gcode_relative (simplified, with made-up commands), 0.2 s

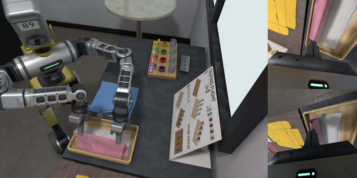R 467 -39 887, 23 -27 -94, -60 72 -35, 2. L 607 77 888, 23 -27 -93, -60 72 -36, 2. Base. Camera 968 -123 1665, -54 42 -73, 60 80 1

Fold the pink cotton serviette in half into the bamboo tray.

T1 G91 G1 X-7.2 Y7.7 Z-9.5 A-1.6 B-1.2 C0.1 S0.0
T2 G91 G1 X-6.8 Y8.2 Z-8.5 A-1.6 B-1.2 C0.0 S0.0
